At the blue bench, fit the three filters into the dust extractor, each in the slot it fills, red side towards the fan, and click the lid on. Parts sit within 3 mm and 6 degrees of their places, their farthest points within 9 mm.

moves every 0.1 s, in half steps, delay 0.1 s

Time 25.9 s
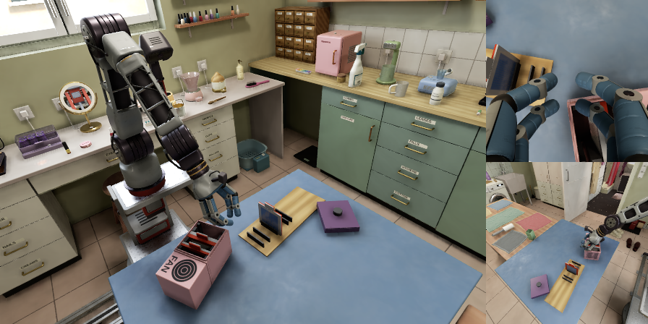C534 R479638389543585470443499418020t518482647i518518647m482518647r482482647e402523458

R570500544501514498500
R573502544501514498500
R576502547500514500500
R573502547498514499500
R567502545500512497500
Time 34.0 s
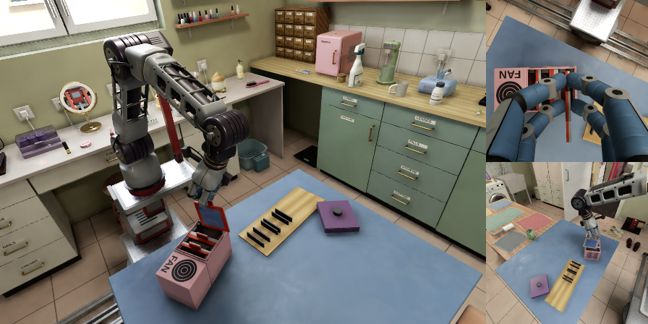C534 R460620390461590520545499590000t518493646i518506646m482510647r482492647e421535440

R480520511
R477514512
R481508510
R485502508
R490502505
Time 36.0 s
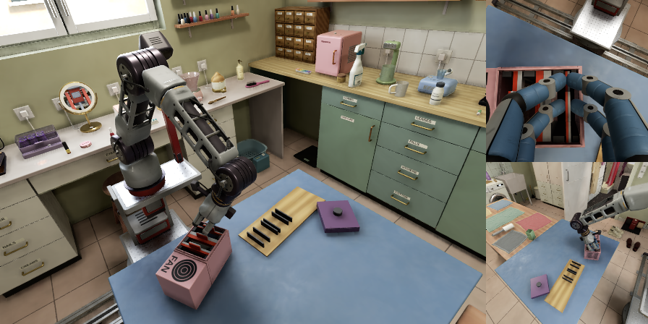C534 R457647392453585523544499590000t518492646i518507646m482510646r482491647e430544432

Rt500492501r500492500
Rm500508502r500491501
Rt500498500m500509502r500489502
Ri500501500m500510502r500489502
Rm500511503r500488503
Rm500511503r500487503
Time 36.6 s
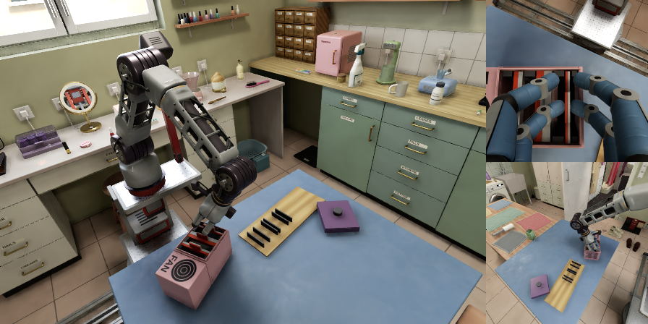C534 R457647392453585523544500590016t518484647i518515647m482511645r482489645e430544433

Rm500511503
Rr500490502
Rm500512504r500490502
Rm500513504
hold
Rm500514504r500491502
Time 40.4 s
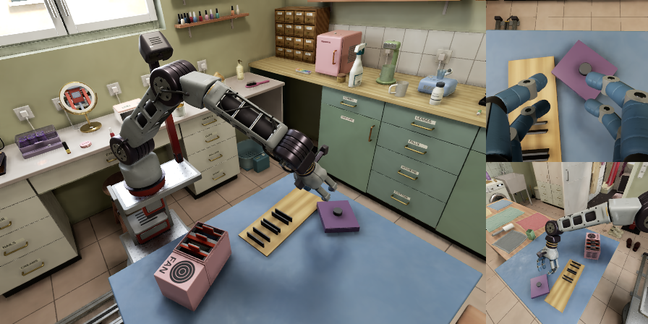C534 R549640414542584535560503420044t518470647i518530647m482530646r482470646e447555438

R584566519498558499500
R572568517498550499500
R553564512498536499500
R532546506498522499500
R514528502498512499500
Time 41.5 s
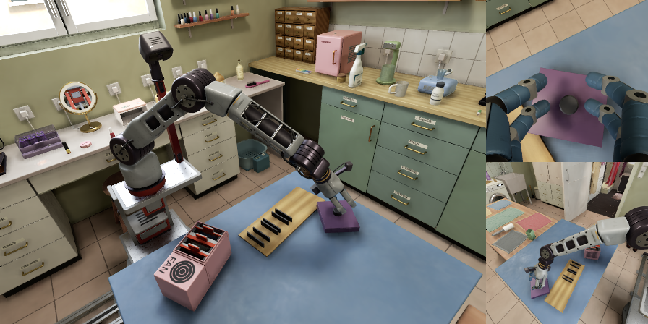C534 R569658417554583513519503402044t518470647i518530647m482530646r482470646e459563445

R498524499
R500532497501500498500t500502500i500498500m500498500r500502500
R500532497t500505500i500494500m500495500r500505500
R498528499t500508500i500491500m500492500r500508500
R499518502t500507500i500495500m500490500r500510500
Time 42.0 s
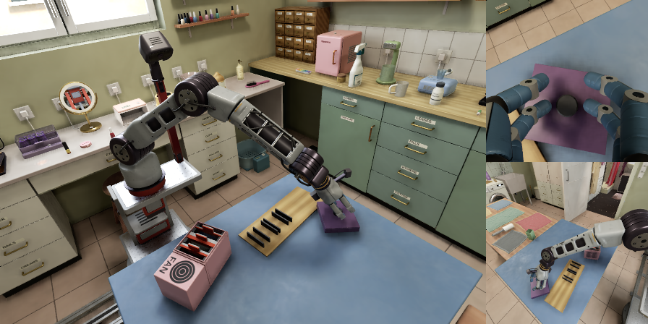C534 R569665417555583514519503402034t518475647i518525647m482526646r482474646e461567443

R500510500t500505500i500494500m500495500r500505500
R500504500t500505500i500495500m500495500r500505500
Rt500502499i500495498m500496498r500504498
Rt500505498i500491497m500491497r500509497
Rt500506497i500489495m500487495r500513495
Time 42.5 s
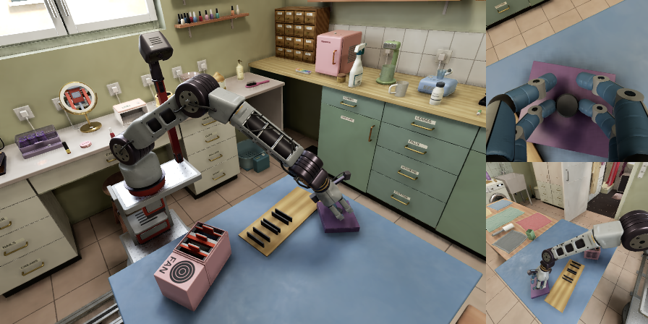C534 R569666417555583514519503402021t518481646i518518646m482521646r482479646e461567443

Ri500492497
Rm500488496r500512496
R500500500
R500494500
R500484500
R500456500
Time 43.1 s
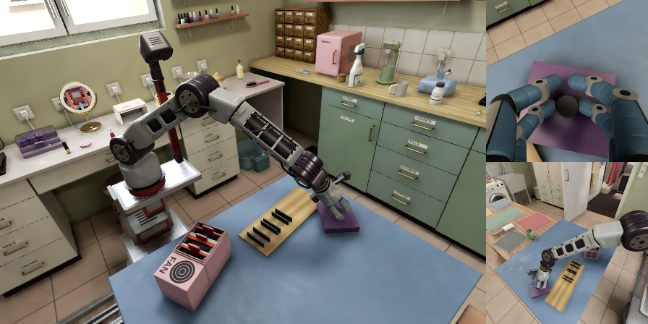C534 R569665417555583514519504402006t518487643i518509642m482520646r482480646e461567443

R500426500
R494396498
R484382494500502500500
R461384485500506500500
R437402478500508500500
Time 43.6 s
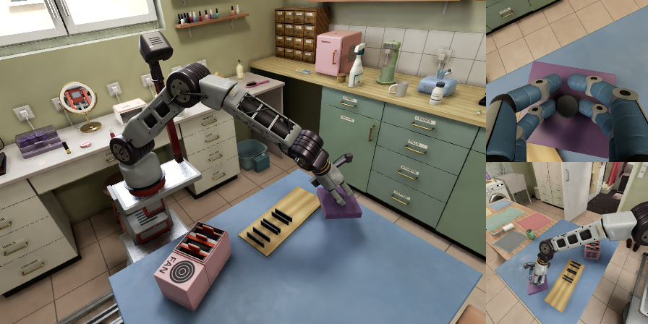C534 R566643416555582513518503402006t518487643i518509642m482520646r482480646e452554446

R410438470500510500500
R391468464497512500500
R379490459497514500500
R376496460500516500500
R375500458500516500500
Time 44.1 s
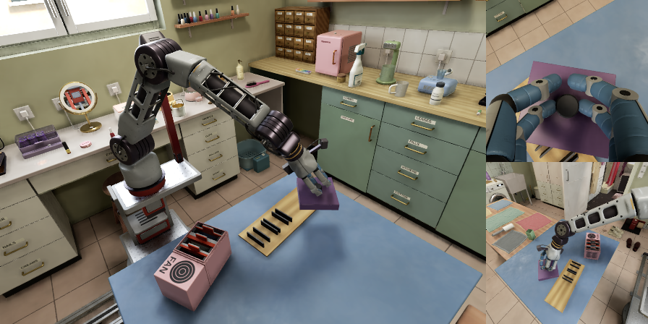C534 R541631408557582506508502400006t518487643i518509642m482520646r482480646e431537448

R376500460499516502500
R376500460499516502500
R376500460499514502500
R375500458499514502500
R376500460499516502500
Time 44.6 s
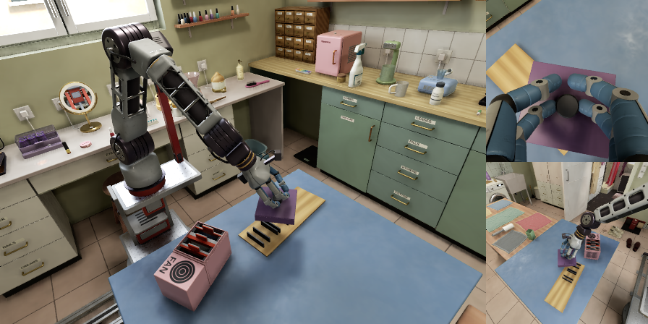C534 R512631398557582498495501400006t518487643i518509642m482520646r482480646e416529450

R376500460500516500500
R375498458497516500500
R375500458499516502500
R378500461499514502500
R389504463499512502500
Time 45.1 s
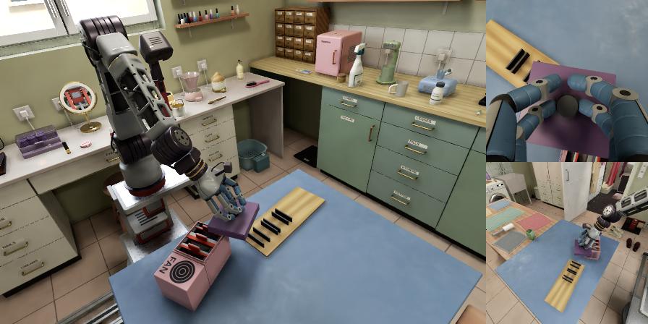C534 R480631388557582489481500402006t518487643i518509642m482520646r482480646e399523454

R405508469499512502500
R433516477500510500500
R456520486500506500500
R478518492
R491512498
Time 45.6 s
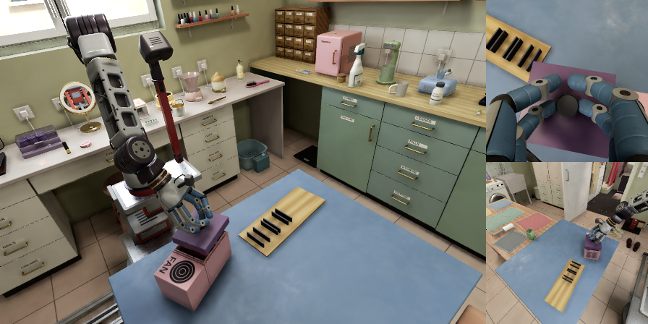C534 R458635380556581484473500404006t518487643i518509642m482520646r482480646e392522454

hold
hold
R501500498
hold
hold
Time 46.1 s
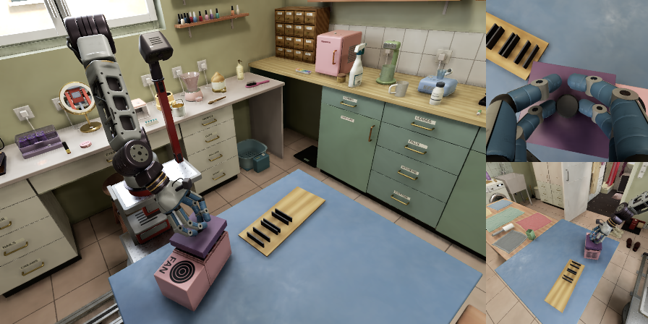C534 R457636380555582484472500404006t518487643i518509642m482520646r482480646e392522454

hold
R498500499
R498502499500502500500
R497508497
R497514500
R498520499
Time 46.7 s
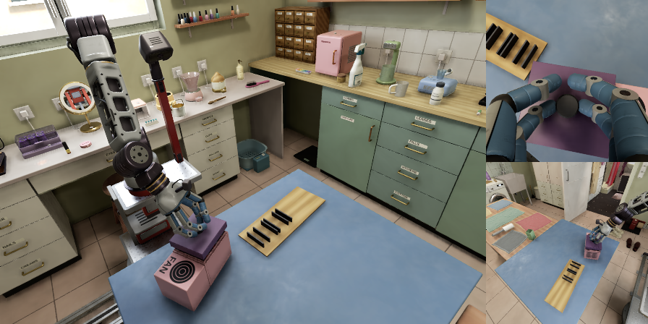C534 R457637380555582483472500404006t518487643i518509642m482520646r482480646e393522453

R500522500
R500520500
R500514500
R500510500
R500510500
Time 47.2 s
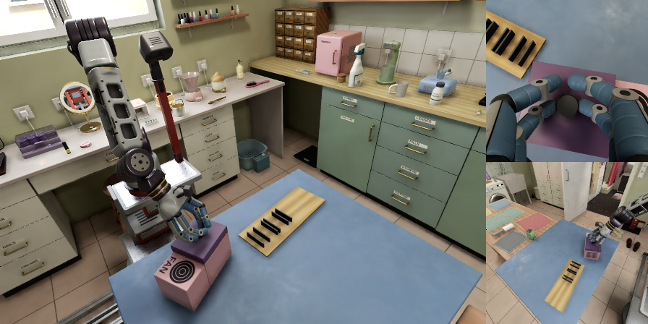C534 R457641380555582483472500404006t518487643i518509642m482520646r482480646e394523450

R499516502
R499524502
R499532502
R499536502
R499538502
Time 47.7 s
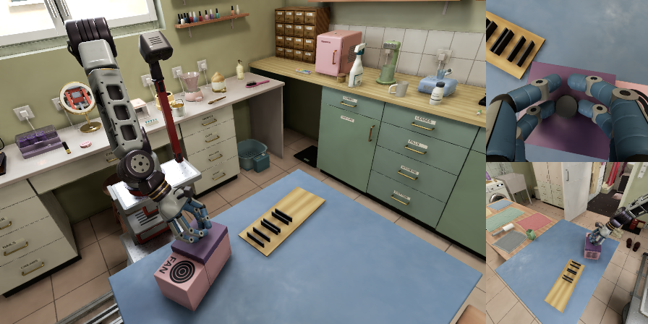C534 R457642379556581483471499404006t518487643i518509642m482519644r482478644e394524449

Rr500513498
hold
R499534504
R499526504
R497516503500500500500
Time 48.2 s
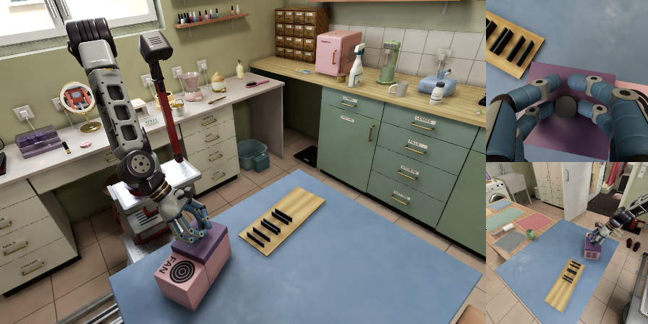C534 R457642379555582483471499404006t518487643i518509642m482519644r482478644e395524449

R497506503
R497498503
R499494502
R499492502
hold
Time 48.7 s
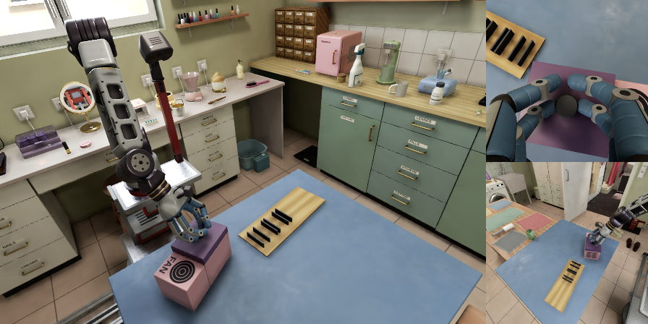C534 R457641380555582483471500404006t518487643i518509642m482520646r482479646e394523450

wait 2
R498498499
R498500499m500489496
R500502500t500493502i500508502m500497498r500504498
Rt500480503i500523504m500512500r500489500
Rt500472503i500532504m500522501r500479501
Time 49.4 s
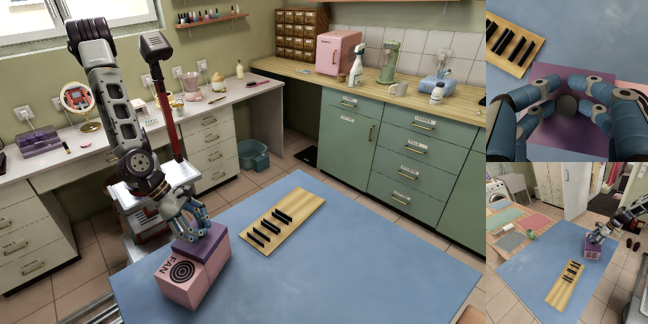C534 R457642380556581483471499404008t518486644i518510643m482520646r482479646e394523450

R500496500t500478501i500527502m500522501r500478501
R500488500m500514500r500486500
R499478502
R496464502i500502500m500502500
R490452502
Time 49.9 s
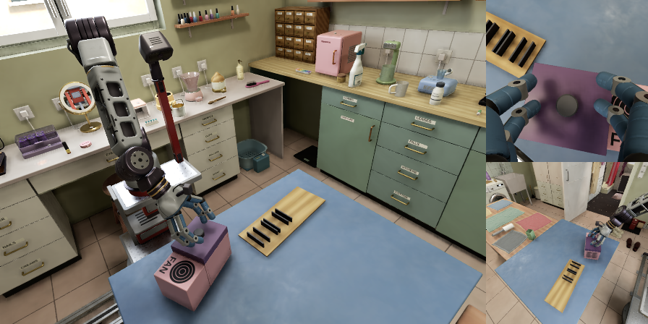C534 R457639380555582483471499404069t518457646i518542646m482542646r482457647e393523451

R479440506
R469434508
R462432510
R464440508
R472458508
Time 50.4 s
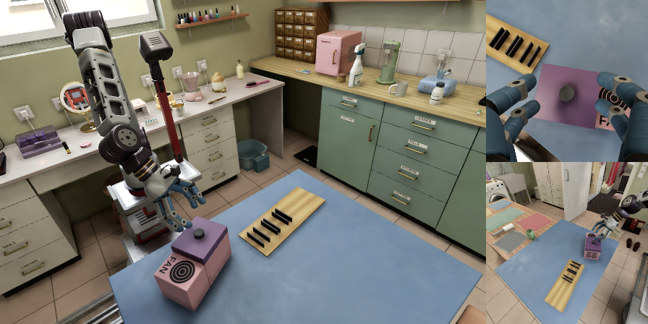C534 R450623382556581483471499404070t518457646i518543646m482543647r482457646e385519466

R486478504
R496492502
hold
R500500500
hold
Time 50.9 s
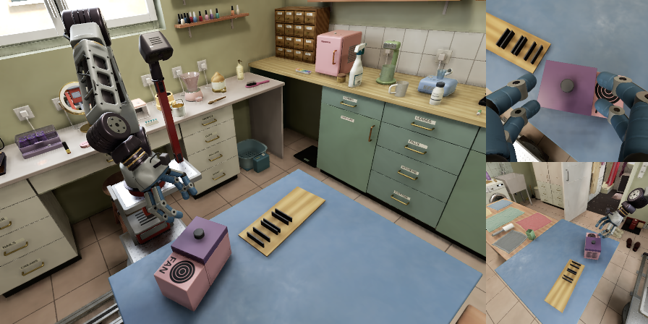C534 R447618383555581483471499404070t518457646i518543646m482543647r482457646e384519468

hold
hold
hold
hold
hold
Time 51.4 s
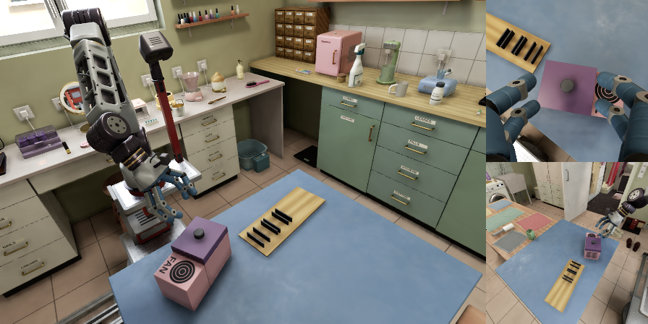C534 R447618383555581483471499404070t518457646i518543646m482543647r482457646e384519468

hold
hold
hold
hold
hold
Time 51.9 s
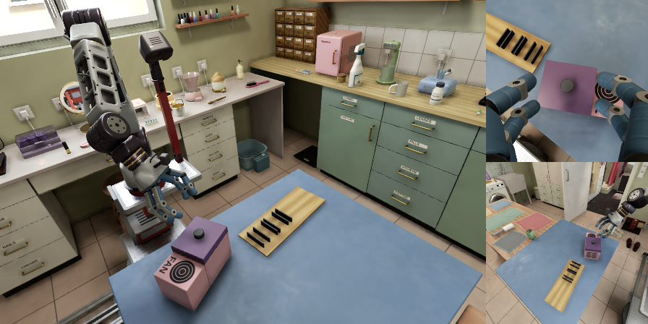C534 R447618383555581483471499404070t518457646i518543646m482543647r482457646e384519468

done
